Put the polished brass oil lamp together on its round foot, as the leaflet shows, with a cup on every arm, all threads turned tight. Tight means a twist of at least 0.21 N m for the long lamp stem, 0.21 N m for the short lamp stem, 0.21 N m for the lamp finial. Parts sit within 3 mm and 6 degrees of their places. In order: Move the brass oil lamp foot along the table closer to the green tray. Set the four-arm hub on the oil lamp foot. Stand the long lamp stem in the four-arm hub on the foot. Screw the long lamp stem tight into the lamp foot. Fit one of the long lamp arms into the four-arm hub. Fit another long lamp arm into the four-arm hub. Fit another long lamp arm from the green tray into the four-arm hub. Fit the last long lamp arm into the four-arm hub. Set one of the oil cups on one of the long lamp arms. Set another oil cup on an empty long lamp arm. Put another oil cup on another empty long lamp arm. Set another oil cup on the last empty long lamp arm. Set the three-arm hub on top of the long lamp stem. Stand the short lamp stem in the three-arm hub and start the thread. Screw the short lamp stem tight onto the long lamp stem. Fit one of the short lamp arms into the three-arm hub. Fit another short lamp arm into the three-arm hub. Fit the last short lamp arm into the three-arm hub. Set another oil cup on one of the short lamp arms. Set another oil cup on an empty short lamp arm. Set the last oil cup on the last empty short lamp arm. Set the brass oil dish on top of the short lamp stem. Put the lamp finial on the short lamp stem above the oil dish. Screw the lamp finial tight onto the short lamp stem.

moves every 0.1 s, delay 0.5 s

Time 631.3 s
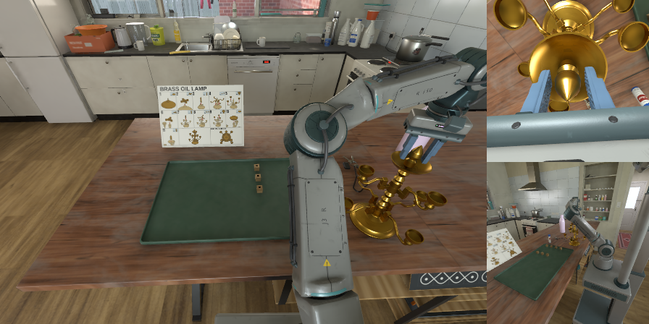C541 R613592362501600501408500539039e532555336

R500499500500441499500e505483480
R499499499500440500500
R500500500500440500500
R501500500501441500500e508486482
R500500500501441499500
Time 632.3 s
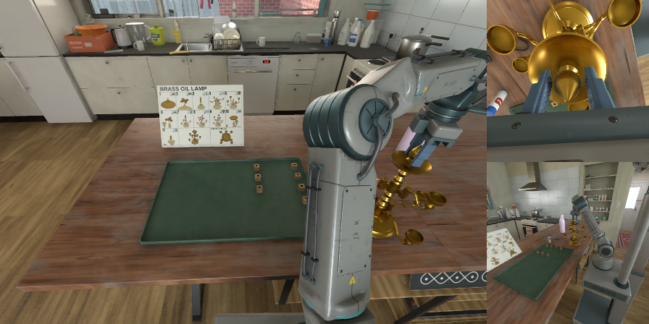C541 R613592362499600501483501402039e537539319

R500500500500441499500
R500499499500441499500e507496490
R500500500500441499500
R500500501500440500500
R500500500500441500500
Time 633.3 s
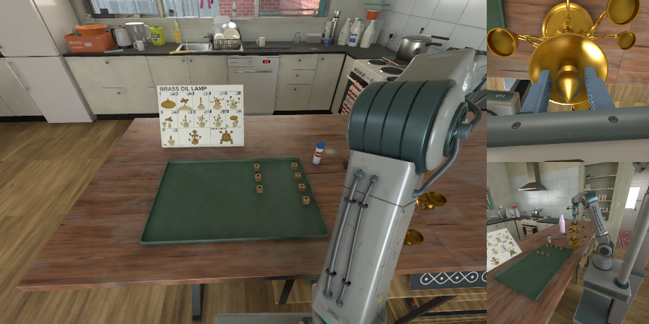C541 R613592362500600500592500540039e547531304

R500500500500441500500
R501500500501441500500
R500500500501449499500
R499500500500470499500
hold
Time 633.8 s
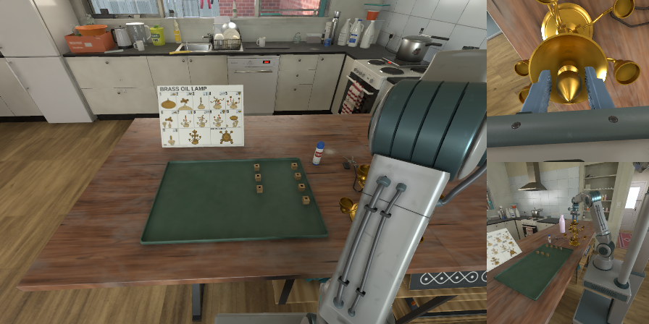C541 R613592362500600501523499597039e550530301

R500500500
R500500500500500500484
R500500500
hold
hold
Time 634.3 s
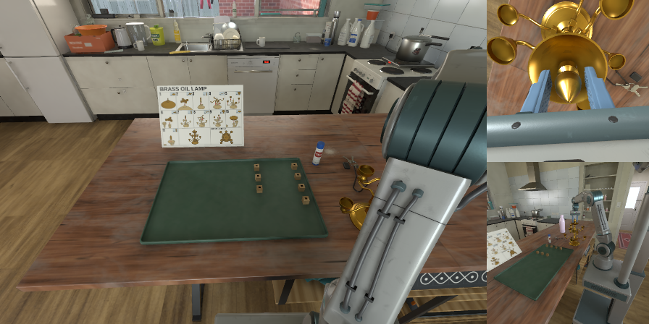C541 R613592362500600501440500580039e552530298

R500500500500502500500
R500500500500519501494
R500500500500540501500
R500500500500555501500
R500500500500559500500
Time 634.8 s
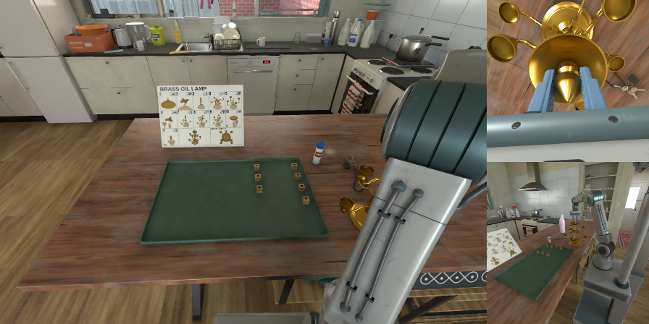C541 R613592362500600500439500580028e552530299

R500500500500560500500
R500500500500560500500e492502508
R500500500500559501500
R500500499500559501500
R500500499500559501500
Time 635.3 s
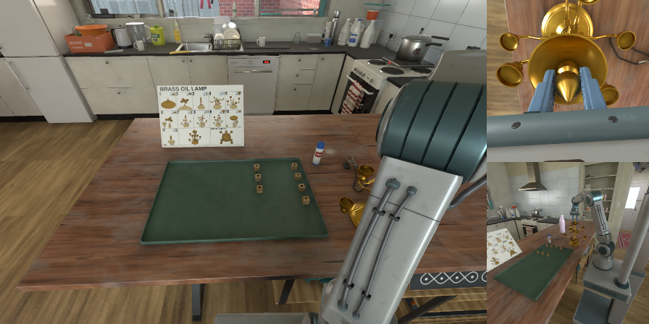C541 R613592362500600500491500600028e551530300

R500500499500560501500
R500500499499560501500e492504511
R499500499499560501500
R499499499499559501500
R499499499500559501500e491506512
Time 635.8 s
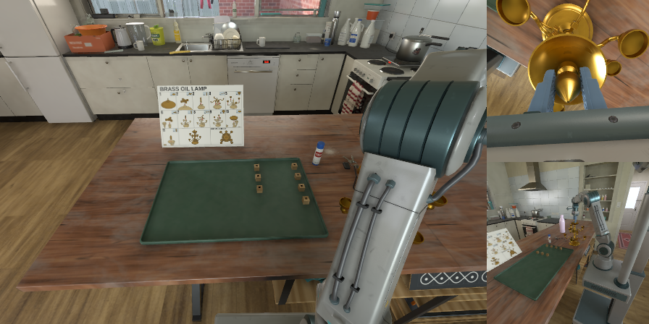C541 R613592362500600501580500560028e548531303

R499499499500560502500
R499499499500560501500
R499499499501560501500
R499499499501559501500e490509516
R499499499501559501500
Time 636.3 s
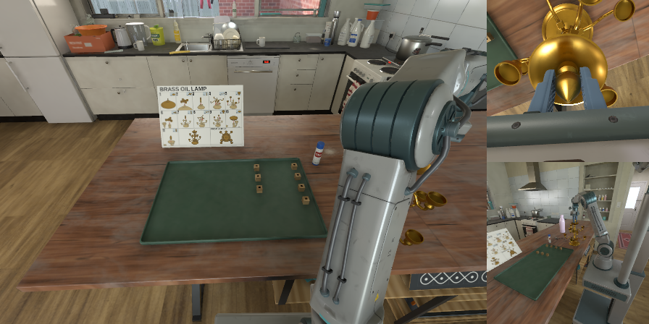C541 R613593362501600500592500462028e544532307

R499499500500559501500
R499499500500560501500
R499499500500560501500e490514519
R499499500500560500500
R499499500500559500500
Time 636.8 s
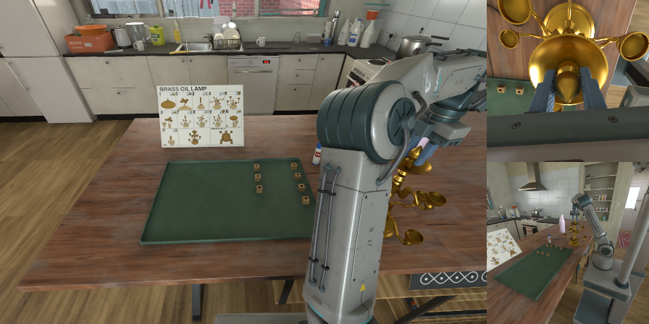C541 R613593362500600500505500400028e538537316

R499499500500559501500e494518520
R499499500500559501500
R499499500499559501500
R499499500499558501500e498520519
R499499500500541501500
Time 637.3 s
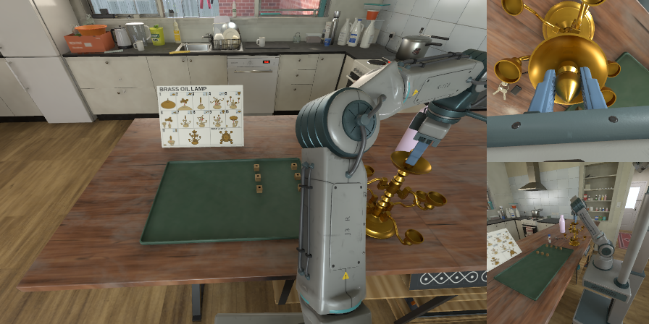C541 R613593362500600501417500445028e534544325

R499499501500519500500
hold
hold
R499499500500500500511
hold
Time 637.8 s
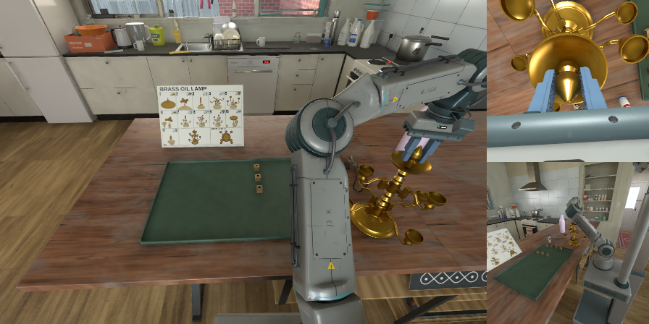C541 R613592362500600501405500531028e532551333

hold
hold
R501500500500498500500
R501500500500481500500
R500500500500459500500
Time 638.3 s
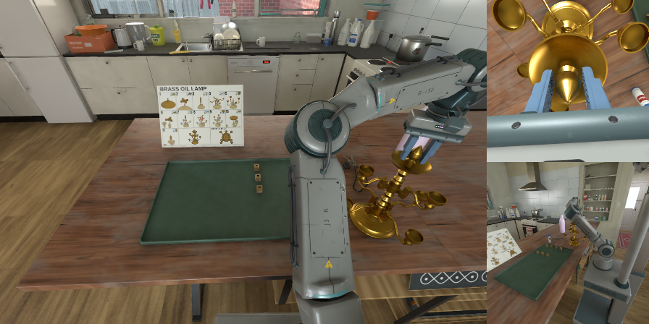C541 R613592362500600501408500539039e532553334

R500500500500445500500e503483484
R500500500500441500500
R500500500500441499500
R500499500501440499500e506483480
R500499499500440500500
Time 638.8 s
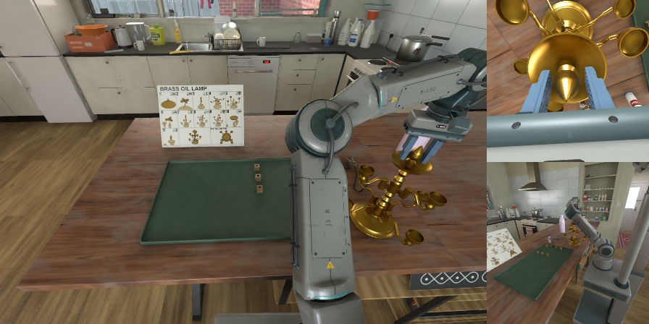C541 R613592362500600501403500524039e532552333

R500500500500441500500
R501500500500441499500
R500499499501441499500e508487482
R500499500500441499500
R500500500500441500500
